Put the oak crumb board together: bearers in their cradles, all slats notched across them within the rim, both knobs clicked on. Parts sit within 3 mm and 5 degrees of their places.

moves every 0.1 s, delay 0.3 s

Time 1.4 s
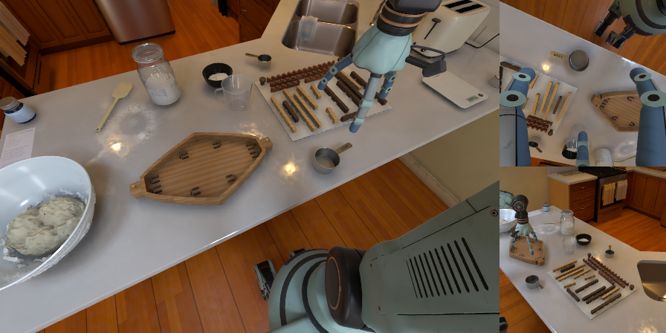C558 R555578346499600500405499470142t500418647i571541647m429541647e542504260

hold
R500494500
R501484500500502500500
R503474500500504500500
R505467501500506500500
R513466503500507500500
R523468505500508500500
R530478507499509500500
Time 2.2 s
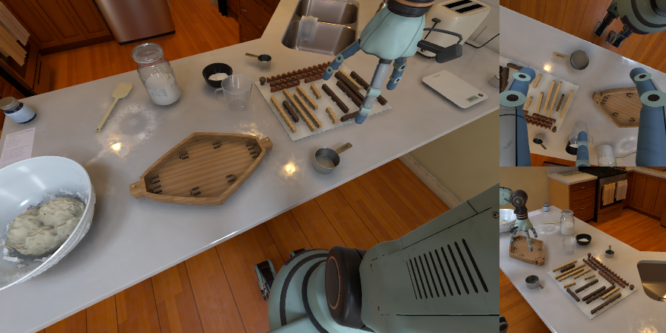C558 R556565346499600500403499476142t500418647i571541647m429541647e542504260

R533491507499508499500
R529498506500505499500
R522500505500502499500
R514500503500501499500
hold
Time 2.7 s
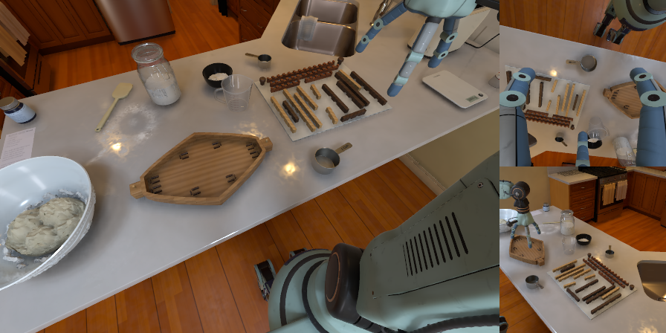C558 R570558349499600500401499488142t500418647i571541647m429541647e543505267

hold
hold
Rt500501500i499499500m501499500
Rt500503500i494497501m506497501
Rt500521506i478488506m522488506
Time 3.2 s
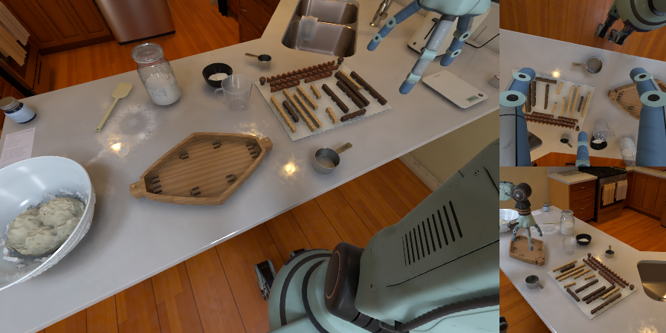C558 R574558350500600500401500489142t500418647i571541647m429541647e544505269

Rt500532507i478488505m522488505
Rt500532506i478487504m522487504
Rt500532502i483490501m517490501
Rt500529498i487492499m513492499
Rt500523497i490494498m510494498
Rt500517495i492495498m507496498
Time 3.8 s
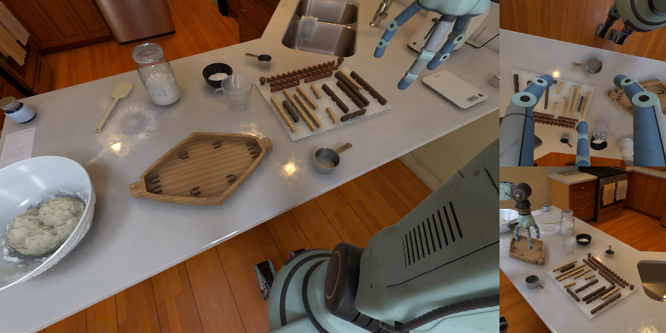C558 R574558350500600500401500489088t500451654i547527652m453527652e544505269

Rt500512494i493496497m507496497
Ri494496497m506496497
Ri495497497m506497497
hold
R499502501m502499499
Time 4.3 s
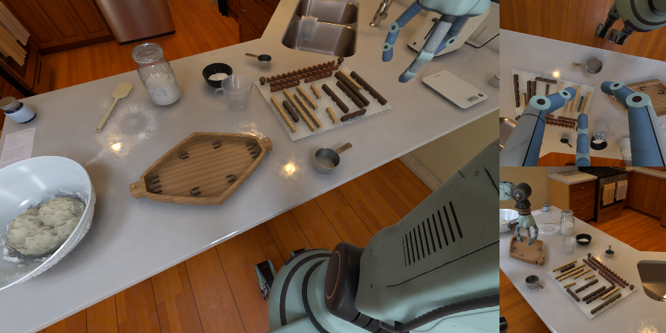C558 R574558350500600500401500489045t500483648i532518649m468519649e544505269

R495508507500501500500
R490515515500503500500
R484523524500507500500
R480530530500512500500
R476535536500519501500
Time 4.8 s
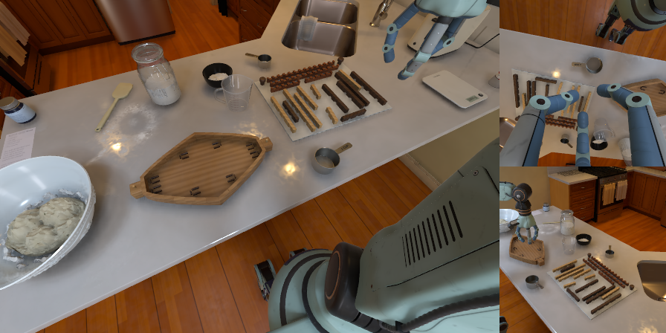C558 R573560352500600500400500490037t500485646i528516647m472516647e545505271

R474539540501524501500
R472541542501527500500
R472541542501528500500
R472541541501528500500
R472541541501527500500
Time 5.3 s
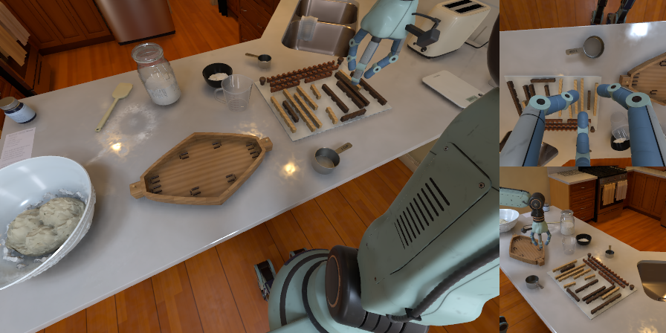C558 R560578370500600499403500523037t500485646i528516647m472516647e546510287

R472541542502527501500
R472541542502528501500
R473541542501528500500
R472541542501527500500
R472541542502527501500
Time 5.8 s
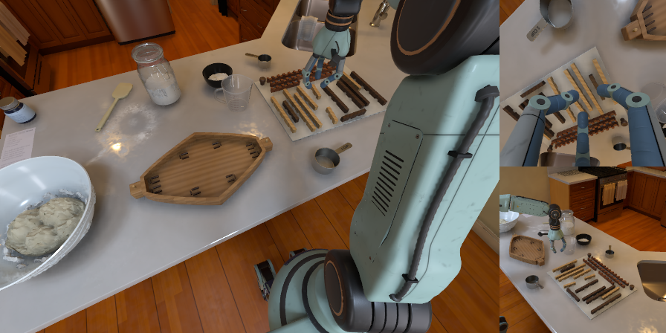C558 R544601393500600499427501568037t500485646i528516647m472516647e544523310

R474539540502525501500
R478534534501519500500
R481528529501512500500
R486521522501507501500
R490516516
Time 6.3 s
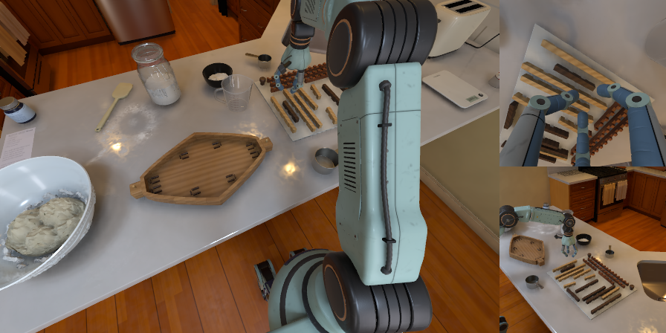C558 R529622414500600499467501594037t500485646i528516647m472516647e538545331

R495508509
R498503503501500500500
R500500500
hold
hold
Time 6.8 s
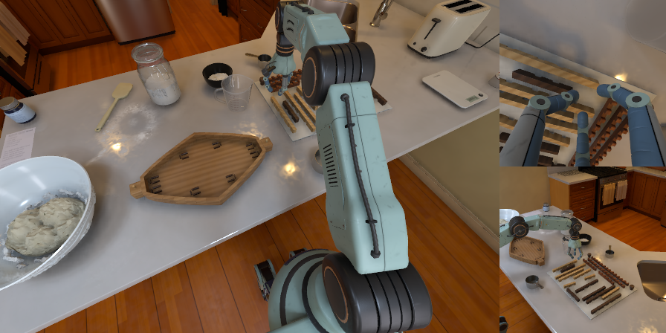C558 R523631423499600499475501597037t500485646i528516647m472516647e535557337

hold
B500499500
B502496501
B504492502
B505488503
B507484505
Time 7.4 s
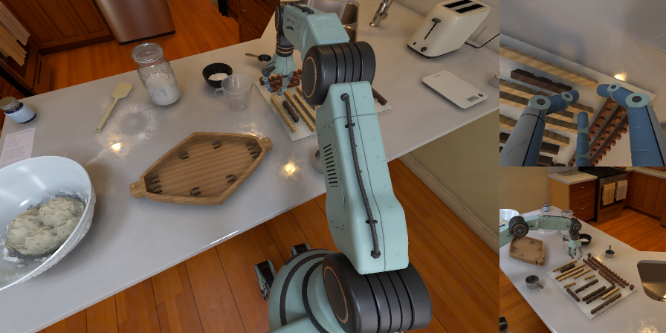C558 R523631423500600500475500597037t500485646i528516647m472516647e536557338

B509480506
B511476506
B512473507
B513470508
B514468509
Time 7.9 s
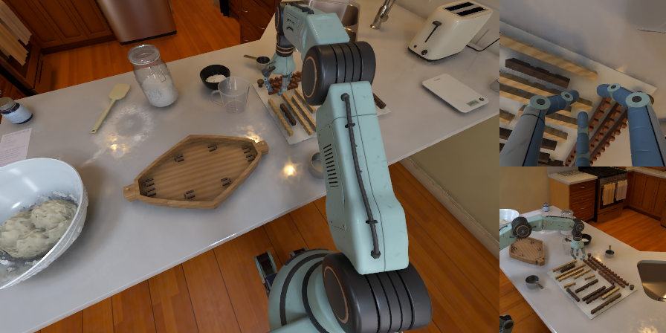C558 R523631423500600500475500597037t500485646i528516647m472516647e536557337

B515466509
B516464510
B517463510
B517463510
B517463510
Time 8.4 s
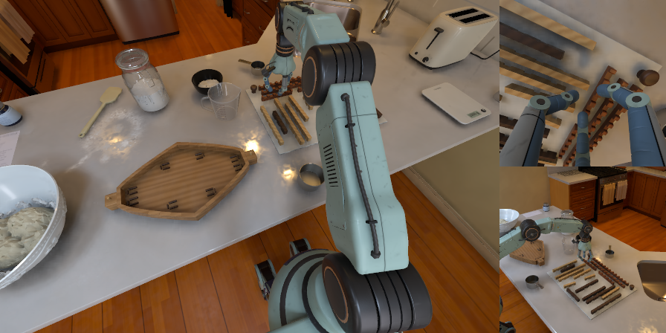C558 R523631423500600500475500597037t500485646i528516647m472516647e537557339

B517462510
B517463510
B516464510
B515466510
B514468509
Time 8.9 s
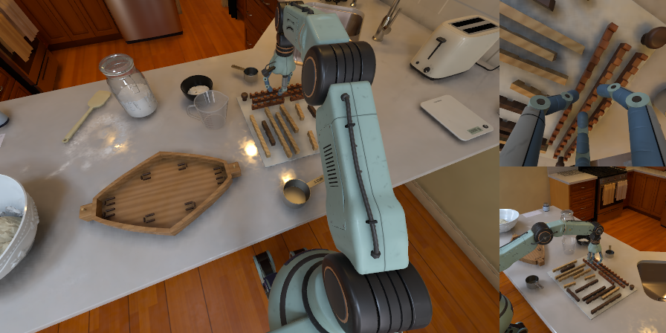C558 R523631423500600500475500597037t500485646i528516647m472516647e537557339

B513470508
B512473507
B511476506
B509480505
B507484504
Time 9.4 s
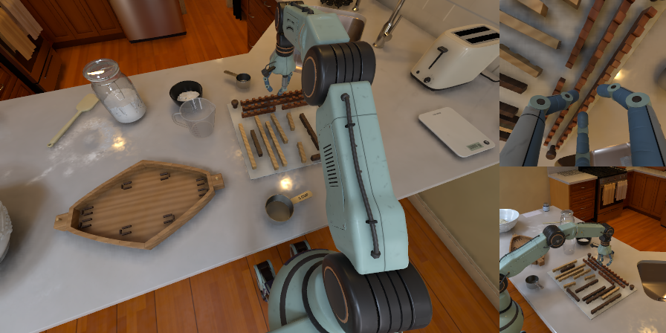C558 R523631423499600500475500597037t500485646i528516647m472516647e536557338

B505488504
B504491503
hold
hold
R499499499
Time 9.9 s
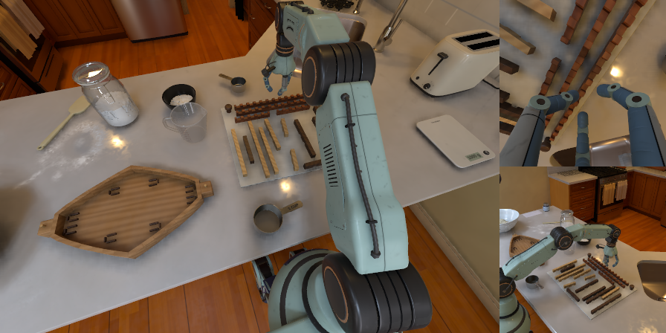C558 R523631423499600500475500597037t500485646i528516647m472516647e535557338

hold
hold
R500501500
R494503499
R489506499
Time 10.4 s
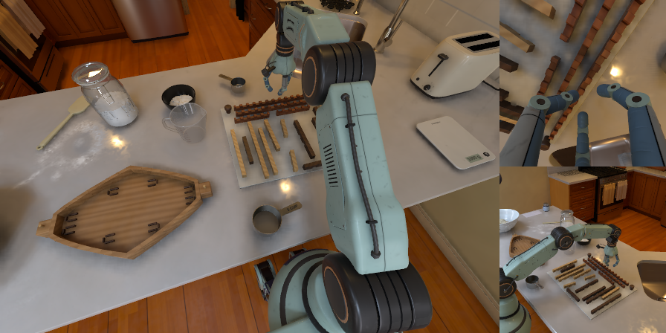C558 R523631423500600500475500597037t500485646i528516647m472516647e535557337

R490511499
R493515500
R496516500501499500500
R498516500
R500514500500500500500
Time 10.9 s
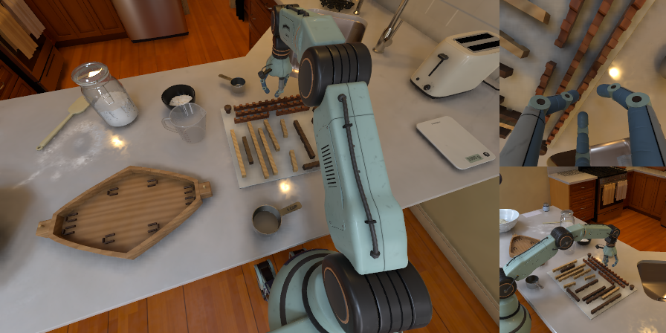C558 R520635422500600500475500597037t500485646i528516647m472516647e533558338

R500511500
R500506500
hold
hold
hold
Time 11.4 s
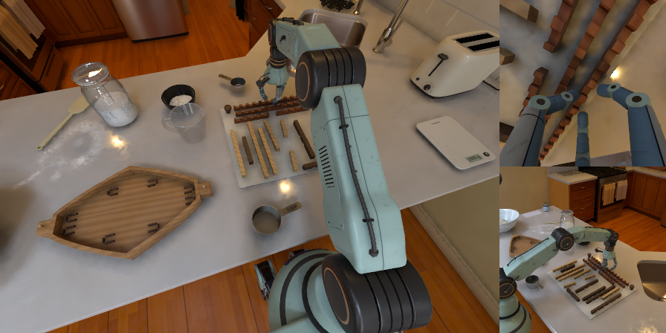C558 R519642422500600500475500597037t500485646i528516647m472516647e533560338

Rt500505500i497498500m503498500
hold
Rt500505500
Rt500506499i498499500
Rt500507499i497498499
Rt500507498i496497498m502498499
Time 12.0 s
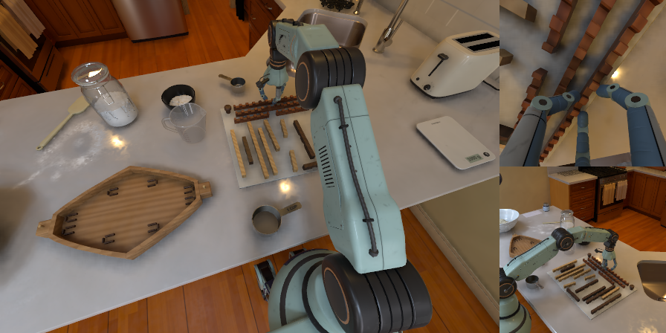C558 R519642422500600500475500597031t500489647i526515647m474515647e533560338

Rt500508497i496496498m503497499
Rt500511495i496495498m503495498
Rt500512493i496493498m503494498
Ri497492498m503492498
hold
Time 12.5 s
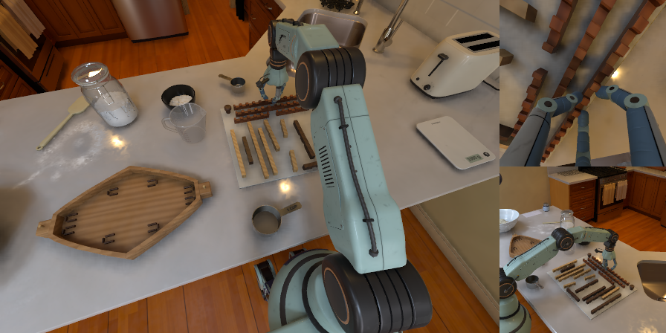C558 R519642422500600500475500597028t500492647i524516647m475516647e533560338

hold
R500487500
R500473500
R499460498
R496453495
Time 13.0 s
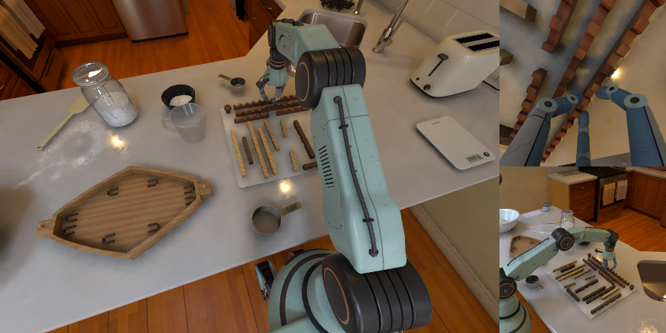C558 R519642422500600500475500597028t500493646i524516647m475516647e533559338

R487447488499500500500
R478447479498500499500
R468456469498500499500
R460468462498500499500
R455481457497500499500
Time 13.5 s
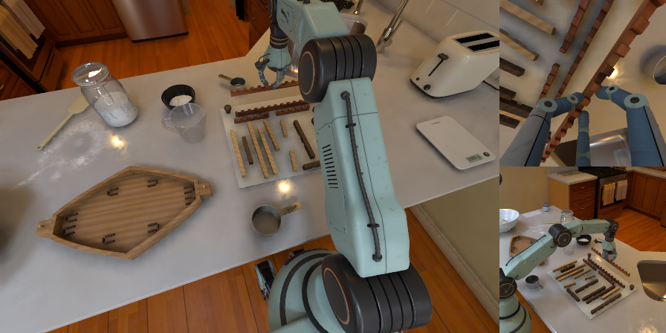C558 R515617418500600500475500597028t500493646i524516647m475516647e531548332

R452490455496500500500
R452497455497499500500
R452500455497499500500
R451500453497500500500
R452500454497500500500
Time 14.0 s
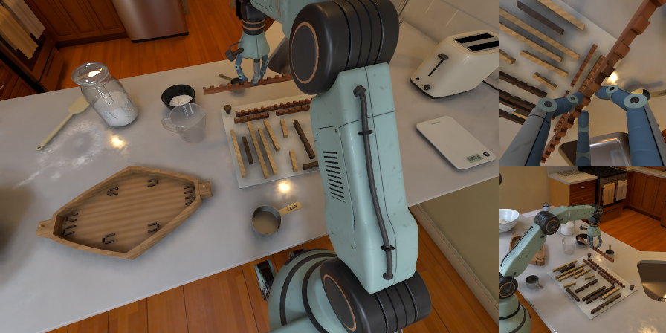C558 R493605396501600496475504597028t500493646i524516647m475516647e522533317

R452501454497500499500
R452501455497500499500
R452500455497500500500
R452500455497499500500
R452500454497499500500
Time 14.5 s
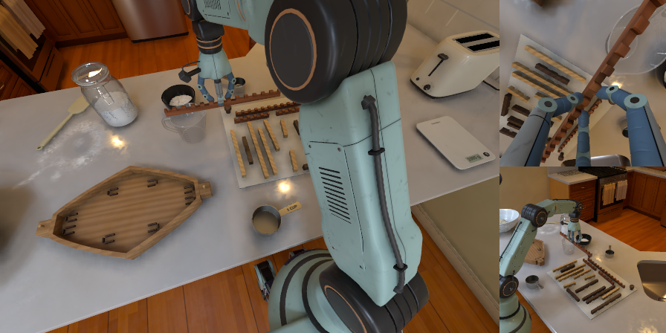C558 R467605371503600492474509596028t500493646i524516647m475516647e513527305

R451500454497500500500
R451500454497500500500
R452501455497500500500
R452501455497500500500
R452503456497500500500
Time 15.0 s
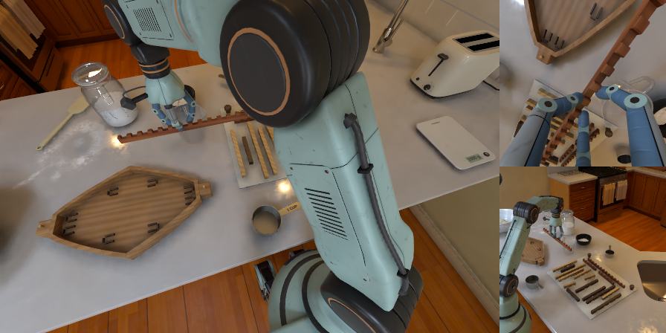C558 R441605345505599487474514595028t500493646i524516647m475516647e502528297

R452507455497500500500
R454514456497500500500
R459525461497499500500
R465536467
R476541478499500501500
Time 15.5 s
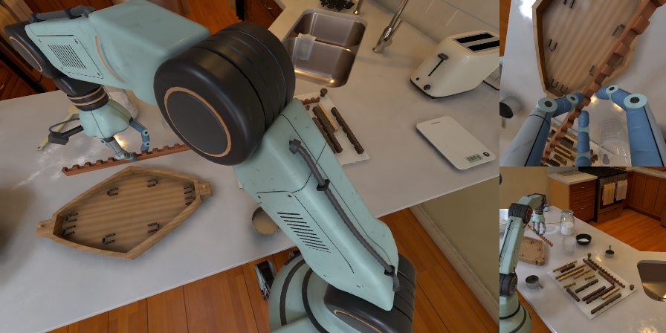C558 R415607320506598482474519595028t500493646i524516647m475516647e487536291

R487541488
R495534496
R499525500
R500513501
R501504500
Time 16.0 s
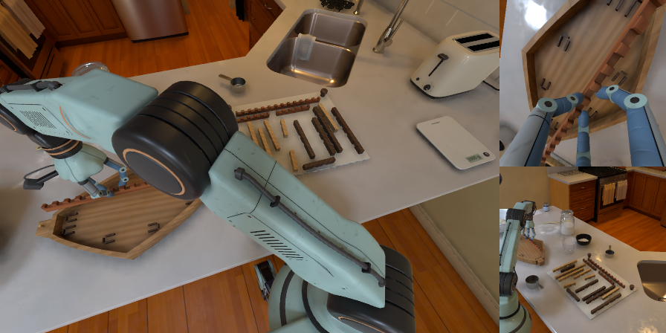C558 R401627306507598480473521594028t500493646i524516647m475516647e477546289

hold
hold
hold
R501502500
R501504499
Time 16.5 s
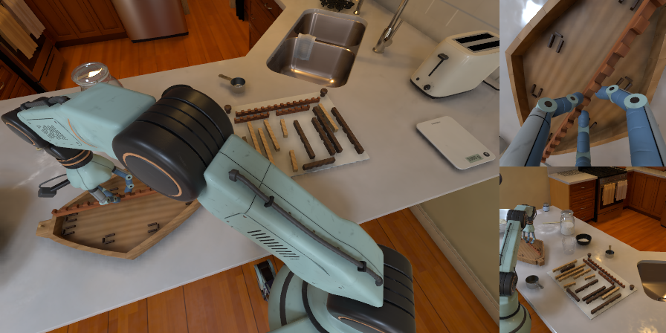C558 R401632306506598480473521594028t500493646i524516647m475516647e476547289

R502505498501500500500
R502505498
R501505499501500501500
R501505499
R501505499
